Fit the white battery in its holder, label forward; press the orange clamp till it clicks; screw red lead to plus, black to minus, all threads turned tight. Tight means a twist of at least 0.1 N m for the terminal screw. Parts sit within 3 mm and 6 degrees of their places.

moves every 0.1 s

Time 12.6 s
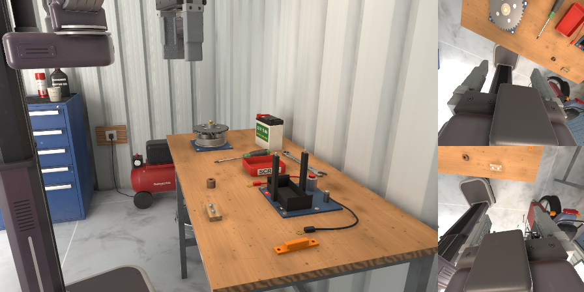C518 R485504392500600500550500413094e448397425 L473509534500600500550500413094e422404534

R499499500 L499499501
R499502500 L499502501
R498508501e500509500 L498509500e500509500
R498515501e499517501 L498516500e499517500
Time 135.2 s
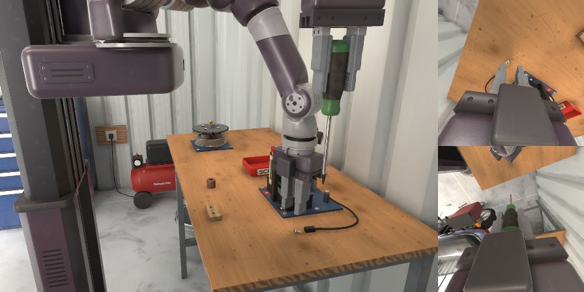C518 R542514361500600500600499510030e496405375 L541582397499600500443500582024e507471424

L495507500499538499500
L496510500499529499500
L497511501500518500500
L498507501500509500500
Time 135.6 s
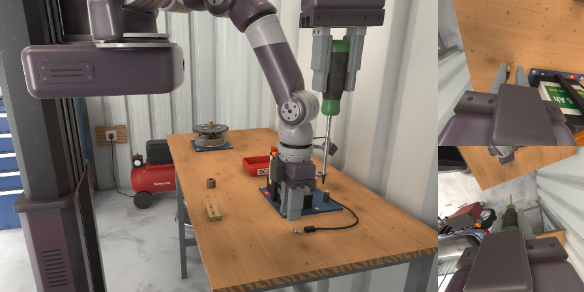C518 R542514361501600500600499510030e496405375 L539586397500600500482500598024e506474424

hold
hold
hold
hold
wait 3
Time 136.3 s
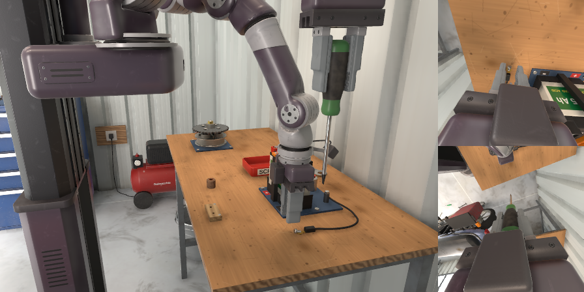C518 R542514361500600500600499510030e496405375 L539587397500600500485500599024e506474424

L500508500500499500496
L502515500500499500494
L501518501
L501516501
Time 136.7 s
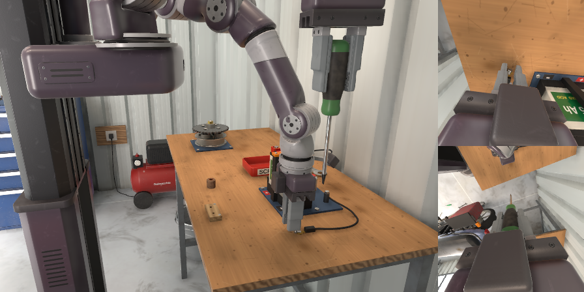C518 R542514361501600500600499510030e496405375 L540592397500600500484500599018e506481424

L499514501
L499510501
L499505500
hold
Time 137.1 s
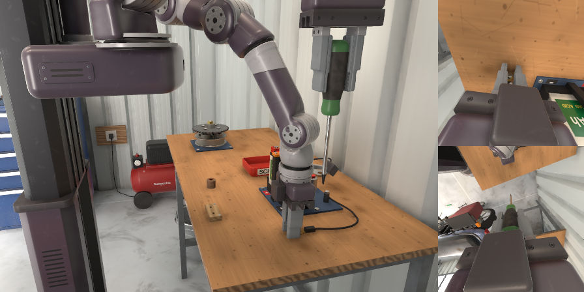C518 R542514361501600500600499510030e496405375 L540597397500600500484500599018e506486425

hold
hold
L499500501
L499501501
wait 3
L499500502
L499499502
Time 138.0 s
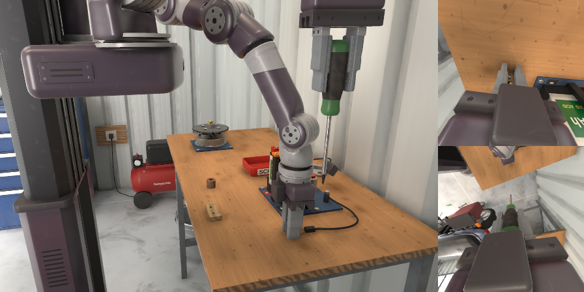C518 R542514361501600500600499510030e496406374 L540597397500600500484500599017e506486425

hold
hold
L499499501500500500492
hold
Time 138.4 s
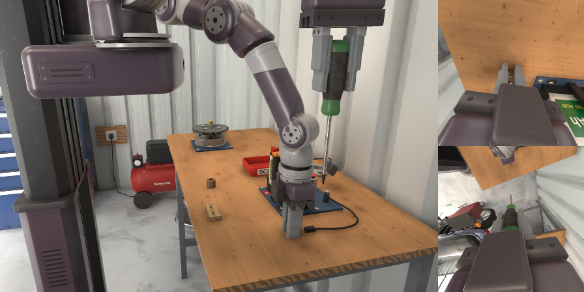C518 R542514361500600500600499510030e496405375 L540597397500600500484500599015e506486425

L499499501500500500497
hold
hold
hold
L499496500
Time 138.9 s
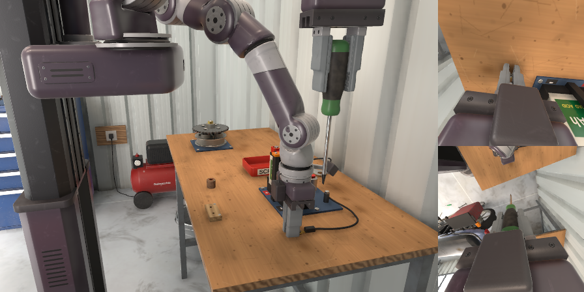C518 R542514361500600500600499510030e496405375 L540597397500600500484500599010e506486425

L499493500
L499486500500499500500
L498479501500497500500
L494474504500487500500
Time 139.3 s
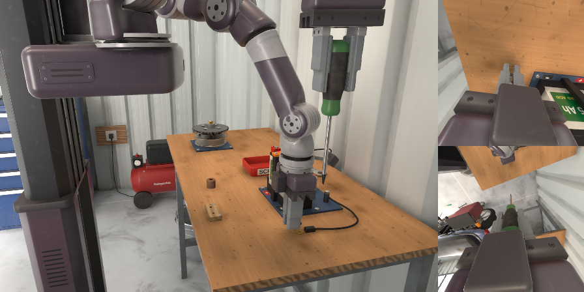C518 R542514361500600500600500510030e496405375 L540592397500600500482500598010e506480424

L490473507500475500500
L487478508500467500500
L486486508501464500500
L486492509501463501500
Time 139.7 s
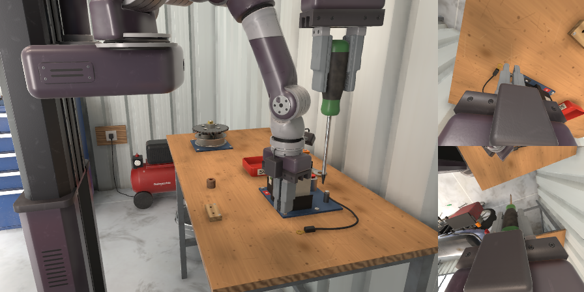C518 R542514361500600500600500510030e496405375 L536583400500600500444500583010e506468424

L487495508500463500500
L486498509500463500500
L486499509501463500500
L486499509501463501500
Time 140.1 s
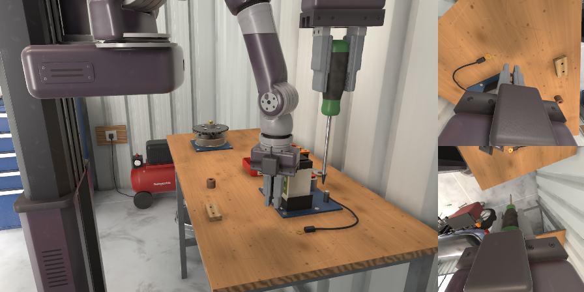C518 R542514361500600500600500510030e496405375 L530582403500600500407500536010e505464424

L486498508500463500500
Re500501500 L486499509500463500500e501493498
L487499508500463500500
L486500509500463501500
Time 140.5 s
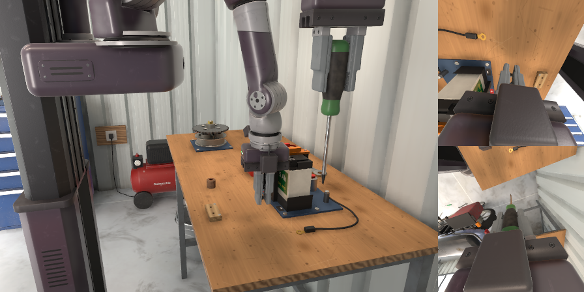C518 R542514361500600500600500510030e496406375 L525582406500600500401500484010e505461423

L486499509500463500500
L486499509500463500500
L486499508500463500500
L487499508500463500500
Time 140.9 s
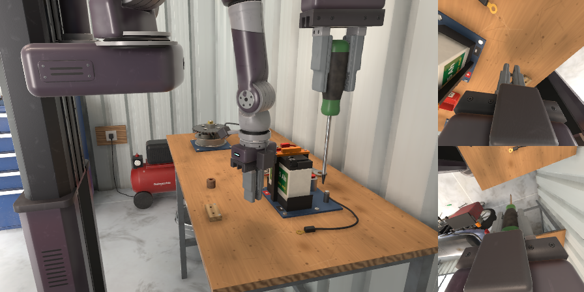C518 R542514361500600500600500510030e496406375 L520582410500600500423500436010e504459423

L486499509501463500500
L487499509501464500500
L486500509500463500500
L486502509500463500500
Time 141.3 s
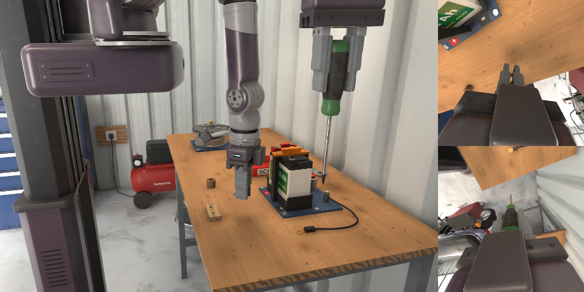C518 R542514361500600500600500510030e496406375 L514583413500600500467500406010e503457423

L487503508500463500500
L486506508500464500500
L487510508500466500500
L491514506500475500500
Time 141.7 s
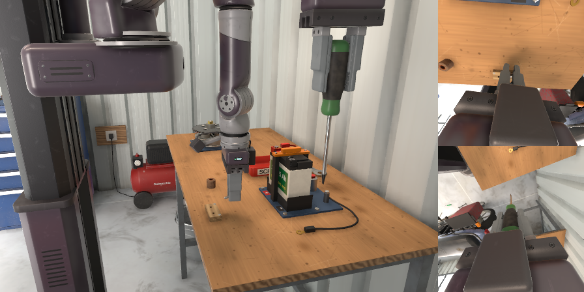C518 R542514361501600500600499510030e496406375 L509586416500600500516500401010e502459423

L495515504500486500500
L497510502500494500500
hold
hold
hold
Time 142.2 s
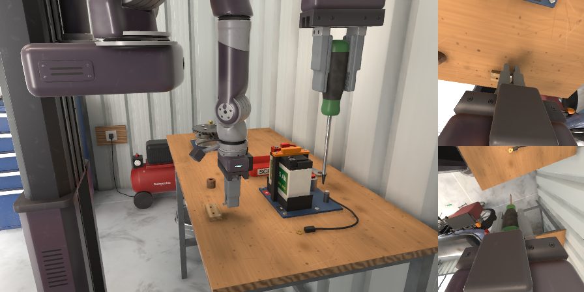C518 R542514361500600500600499510030e496406375 L509590417500600500524500403010e502463423

hold
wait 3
L499507500
L498514500499500499500
L498515500
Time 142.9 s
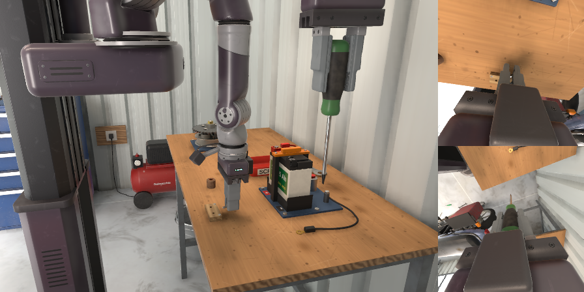C518 R542514361501600500600499510030e496406375 L509593416500600500524500403010e502466422

L498510500
L497505500
L496501500
L496499500
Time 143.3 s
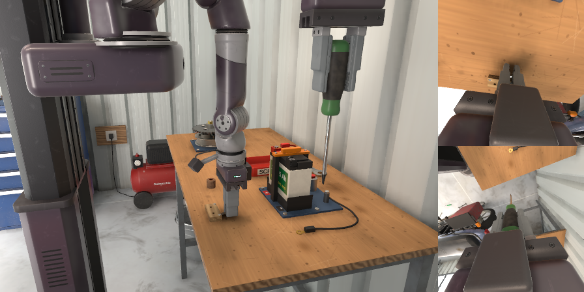C518 R542514361500600500600500510030e496406375 L508596416500600500524500403010e501469423

L496499500
L497498500
L497497500
L497496500
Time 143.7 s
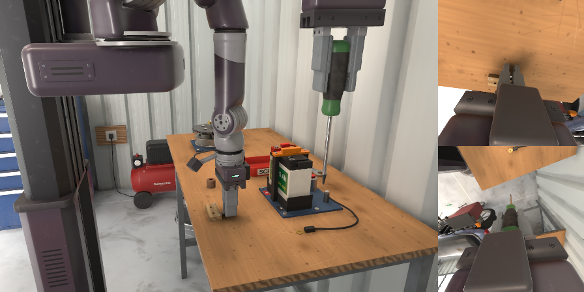C518 R542514361500600500600500510030e496406375 L507595416501600499524499403010e500469423

L497496500
L496496500
hold
L496497500
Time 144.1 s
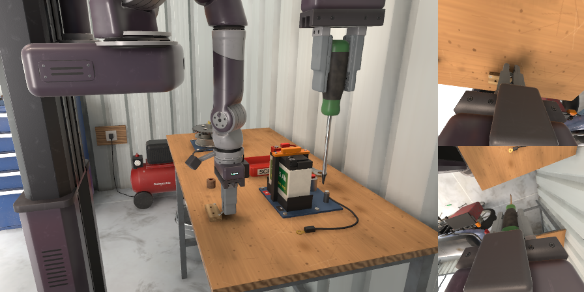C518 R542514361500600500600499510030e496406375 L507594416501600499524499403010e499468423

L496497500
L495497500
L495498500
L495498499
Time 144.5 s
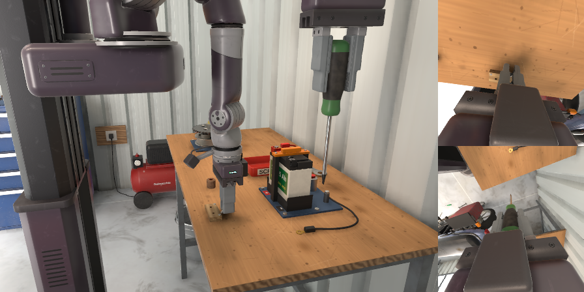C518 R542514361500600500600500510030e496406375 L506593416501600499524499403010e498467422

L495498499
hold
L497499500
hold
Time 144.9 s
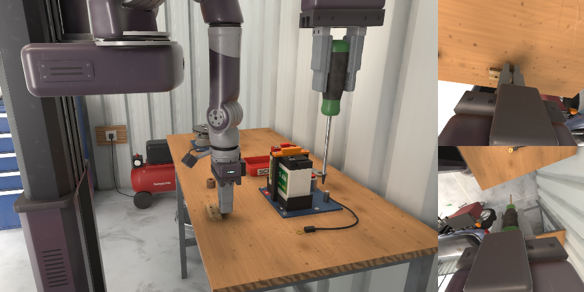C518 R542514361500600500600500510030e496406375 L505593415501600499524499403010e497467422

hold
L499499501
L500498501
L501493501
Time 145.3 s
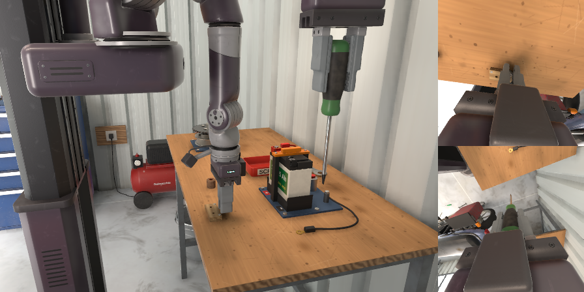C518 R542514361500600500600499510030e496406375 L505593416500600500524500403010e497466423

L500490500
L496491500
L492496500
L491497499
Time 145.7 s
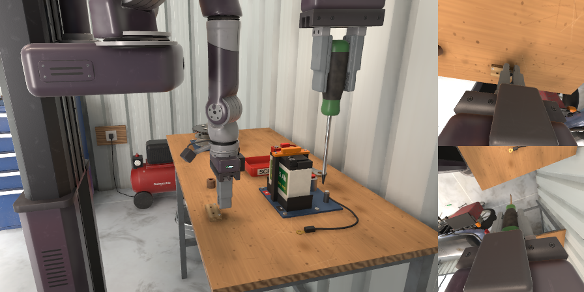C518 R542514361500600500600500510030e496406375 L504590415500600500524499403010e496463422

L491498498
L494498499
hold
hold
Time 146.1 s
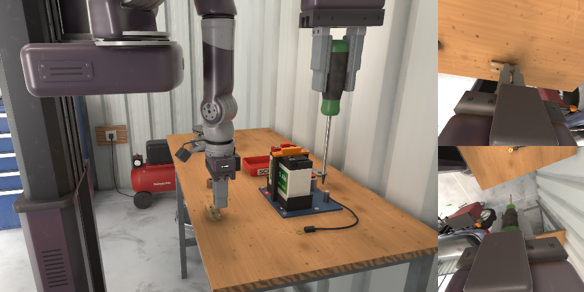C518 R542514361501600500600499510030e496406375 L501589415500600500524499403010e494463422

hold
hold
L495502500
L492505499501500500500
L494505499
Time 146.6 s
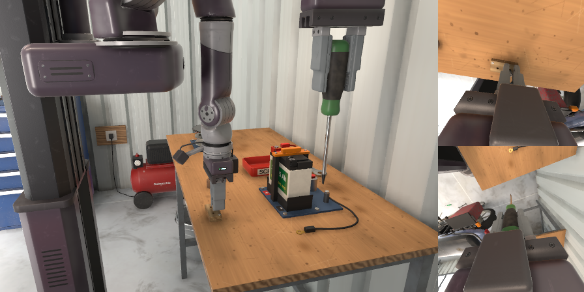C518 R542514361501600500600499510030e496406375 L500591414500600500524500403010e494464421

L498503500500500500500
L500502500
L500502501
L500502501
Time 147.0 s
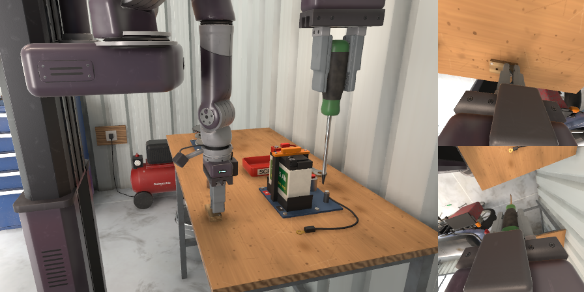C518 R542514361500600500600499510030e496406375 L500592414500600500524500403010e494465420

L500502501
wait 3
L499500501
hold
hold
L499500501
hold
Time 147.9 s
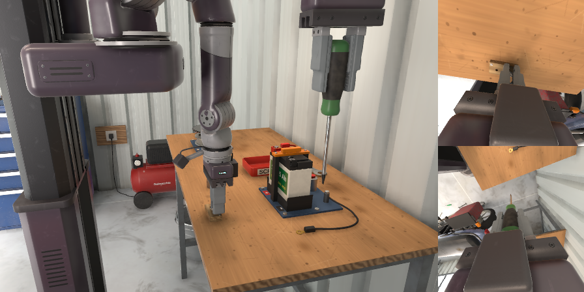C518 R542514361501600500600499510030e496406375 L500593414500600500524500403010e494466421

hold
hold
L499500501
L498501501
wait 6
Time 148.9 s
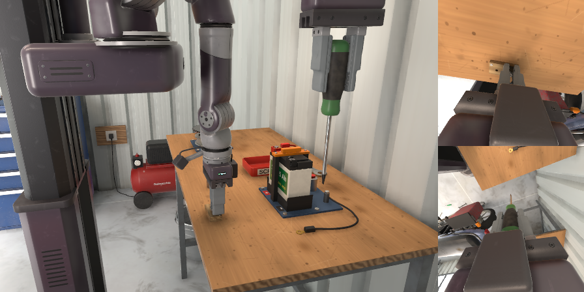C518 R542514361501600500600499510030e496406375 L500593414500600500524500403010e494467421

L499499501500500500508
hold
hold
L499500500
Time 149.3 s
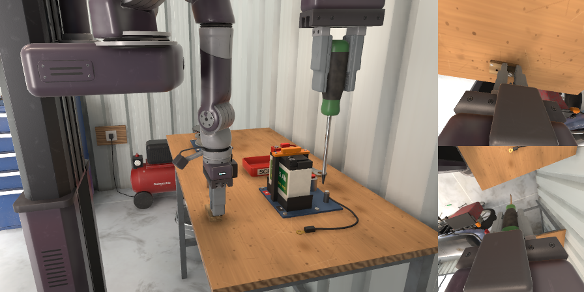C518 R542514361501600500600499510030e496406375 L500593414500600500524500403018e494467420

hold
hold
L499497501
L499493501
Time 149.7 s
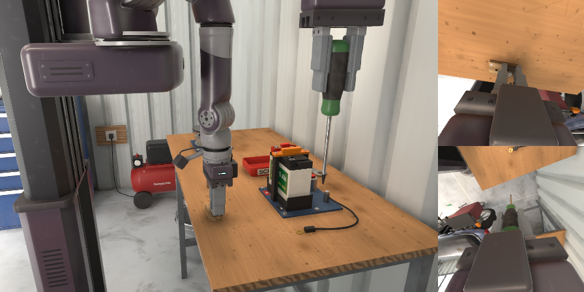C518 R542514361500600500600499510030e496406375 L500593414500600500524500403018e494467420

L500490501500500500503
L502489502
L504488502
L505488502
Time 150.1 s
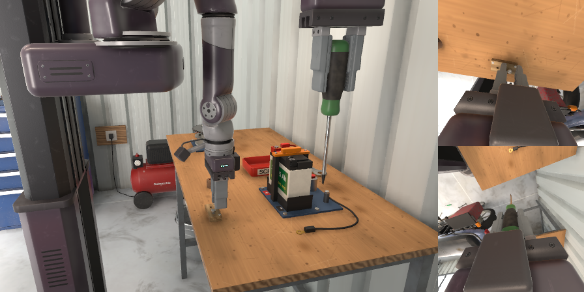C518 R542514361501600500600499510030e496406375 L501588414500600500524500403021e495462421

L503491502
L500495502
hold
hold
hold
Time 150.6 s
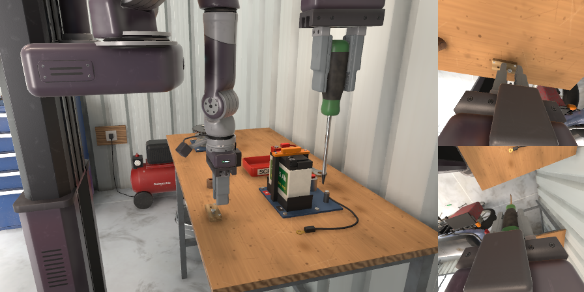C518 R542514361501600500600499510030e496406375 L502586415500600500524500403021e496460421

hold
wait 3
L496507500
L494513499
L494515499
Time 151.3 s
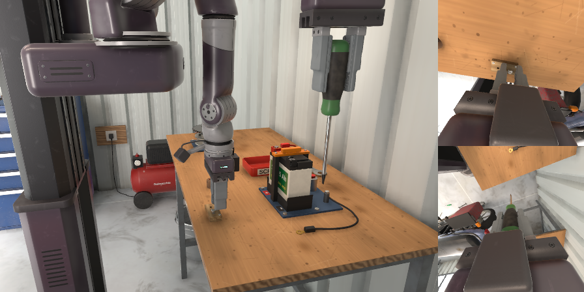C518 R542514361501600500600499510030e496406375 L501589415500600501524501403021e495463420

L497512499
L498507501
L500502501
hold
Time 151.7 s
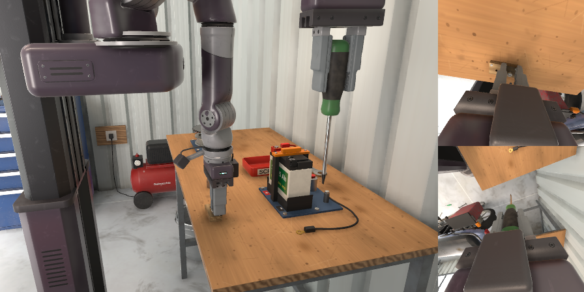C518 R542514361501600500600499510030e496406375 L500593414500600500524500403021e494466420

hold
hold
L499499501500500500488
hold
hold
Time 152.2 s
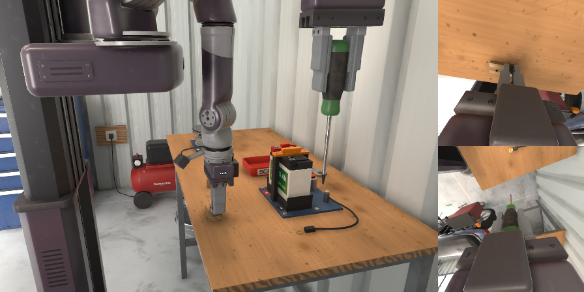C518 R542514361501600500600499510030e496406375 L500593414500600500524500403010e495466420

hold
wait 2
L499491500
L500483499
Re500501500 L508482492499501500500e507483494
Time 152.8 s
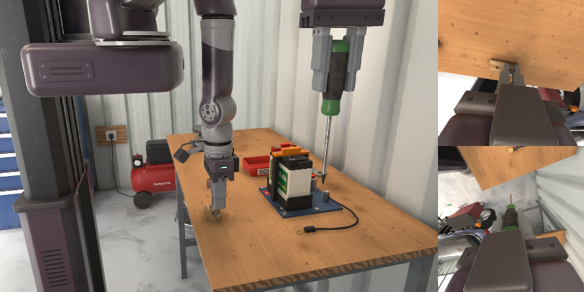C518 R542514361500600500600500510030e496406375 L501589414500600500524500403010e495463420

Re500502500 L517486486499502500500e514487490
L524490481500502500500
L534494473500503500500
L545497467500503500500
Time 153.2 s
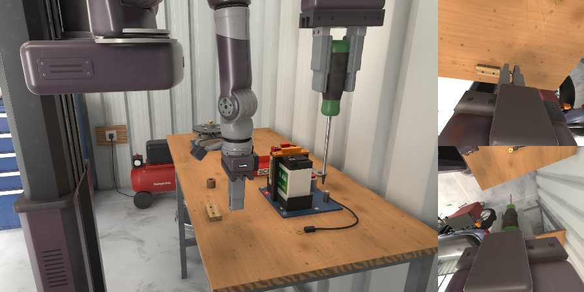C518 R542514361501600500600499510030e496406375 L513585404500600500520500402010e499460418

L549499468500503500500
L549501475500503499500
L546503486
L544505496499501499500
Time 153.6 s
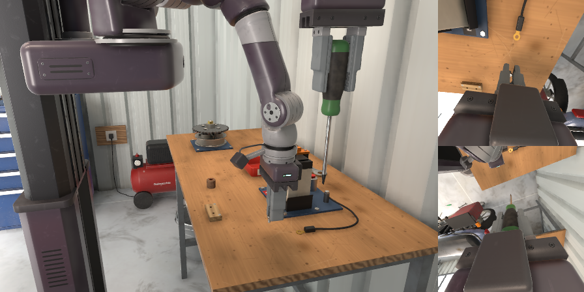C518 R542514361501600500600499510030e495406375 L533586395500600501517501401010e504469420

L540507503
L536507507
L530506507
L523505506
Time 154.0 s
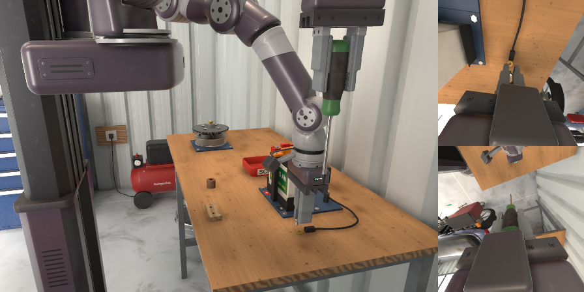C518 R542514362501600500600499510030e495406375 L546589397500600500517500401010e508481426

L512503503
hold
hold
L498499501
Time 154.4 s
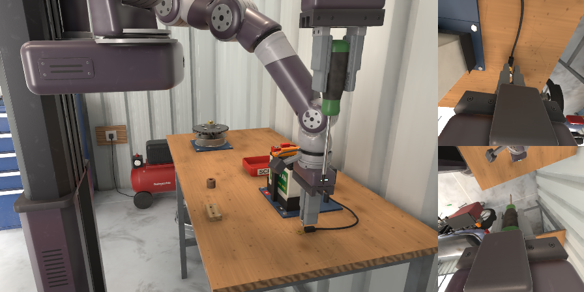C518 R542514361501600500600499510030e495406375 L550590398500600500517500401010e508485428

hold
L499499501
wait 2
Re496505501 L496501501500499500500
L494503501500498500500
